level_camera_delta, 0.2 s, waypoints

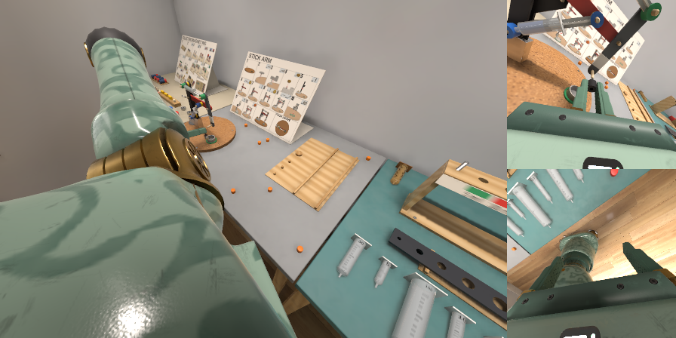R 291 205 -194, 0 100 0, 41 0 -91, 110. L -206 378 579, 78 13 61, 60 -43 -68, 15. Base. Head 66 46. Camera 459, 0 72 70, 100 0 0

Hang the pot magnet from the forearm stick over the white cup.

R500500500 L503500503508499492486 B500500500
